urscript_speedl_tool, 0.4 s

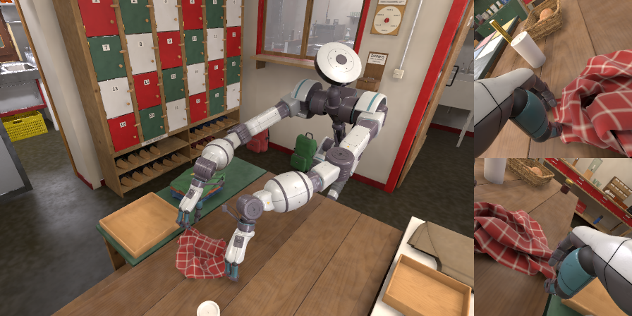R -188 851 878, -1 100 -2, -61 -2 -79, 30, tips 21 33 153, 30 83 155, 6 83 154. L 7 878 667, 3 100 9, 30 -10 95, 35, tips 21 -30 153, 30 -86 155, 6 -86 154. Base. Camera 902, 1 51 86, 100 -2 0

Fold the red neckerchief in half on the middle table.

speedl(in_tool([0.000, 0.000, 0.000, 0.00, 0.00, 0.00]), a=5) # right
rq_move(191) # right
set_thumb([0.000, 0.000, 0.000]) # right
set_index([0.000, 0.000, 0.000]) # right
set_middle([0.000, 0.000, 0.000]) # right
speedl(in_tool([0.004, 0.001, 0.000, 0.02, 0.03, -0.22]), a=5) # left
rq_move(178) # left
set_thumb([0.000, 0.000, 0.000]) # left
set_index([0.000, 0.003, 0.000]) # left
set_middle([0.000, 0.000, 0.000]) # left
set_base([0.000, 0.000, 0.000])
